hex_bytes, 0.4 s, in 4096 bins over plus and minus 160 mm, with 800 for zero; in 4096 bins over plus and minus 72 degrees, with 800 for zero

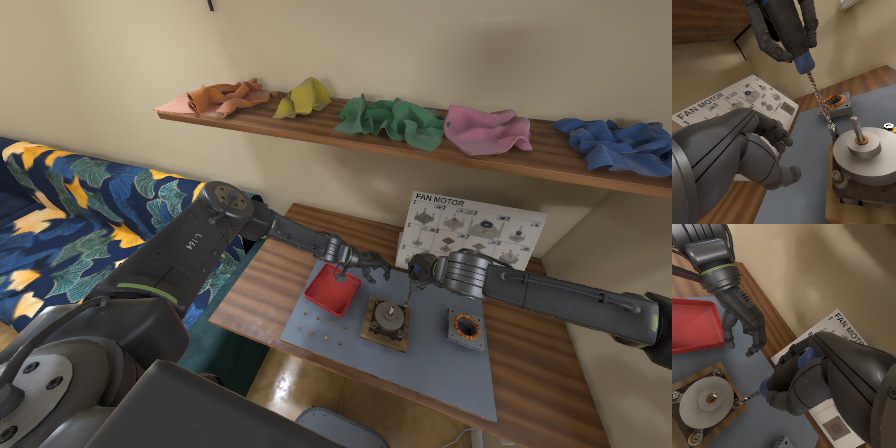R 203 510 299, -2 100 -1, -3 1 100, 21, tips 12 19 104, 20 53 105, 5 53 106, -9 36 47, -18 35 43. L 134 612 365, 39 91 -17, -91 35 -23, 26, tips 12 -20 104, 20 -59 106, 5 -58 105, -8 -34 55, -18 -33 50. Base. Camera 753, 0 71 70, 100 0 0

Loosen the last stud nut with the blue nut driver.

8177EA80A8227ED384EB68007F78117FA7F38018008008008008008008008008008058007FF800800800ADB800800800800800800800800800800800800800800800800800800
